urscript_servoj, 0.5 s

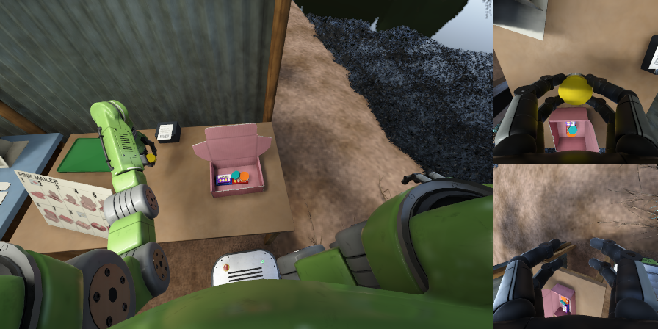R joints 82 -25 76 79 150 146 -123, 247 -577 325, 47 -17 -87, -88 0 -47, 43, tips 18 -30 146, 18 30 147, -18 30 147, -18 -29 147. L joints 18 14 52 42 127 138 -74, 570 351 220, 0 0 -100, 100 -7 0, 26, tips 19 20 145, 18 -22 145, -18 -22 146, -18 21 145. Torso joints 801. Base. Camera 100 -11 853, 52 -7 -85, -14 -99 0
servoj([1.4290, -0.4392, 1.3188, 1.3861, 2.6113, 2.5481, -2.1460]) # right
rq_move(167) # right
set_thumb([0.018, -0.030, 0.146]) # right
set_index([0.018, 0.030, 0.147]) # right
set_middle([-0.018, 0.030, 0.147]) # right
set_ring([-0.018, -0.029, 0.147]) # right
servoj([0.3062, 0.2506, 0.9122, 0.7253, 2.2250, 2.4110, -1.2909]) # left
rq_move(202) # left
set_thumb([0.019, 0.020, 0.145]) # left
set_index([0.018, -0.022, 0.145]) # left
set_middle([-0.018, -0.022, 0.146]) # left
set_ring([-0.018, 0.021, 0.145]) # left
set_torso([0.801])
set_base([0.000, 0.000, 0.0000])

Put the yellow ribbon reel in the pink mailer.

servoj([1.4303, -0.4383, 1.3186, 1.3849, 2.6119, 2.5483, -2.1471]) # right
set_thumb([0.019, -0.030, 0.147]) # right
set_index([0.018, 0.030, 0.146]) # right
set_ring([-0.018, -0.030, 0.146]) # right
servoj([0.2312, 0.1260, 0.9448, 0.8217, 2.2173, 2.4213, -1.2098]) # left
rq_move(232) # left
set_thumb([0.017, -0.001, 0.136]) # left
set_index([0.021, 0.011, 0.129]) # left
set_middle([-0.015, 0.013, 0.127]) # left
set_ring([-0.015, -0.010, 0.131]) # left
set_base([0.000, 0.000, 0.0002])
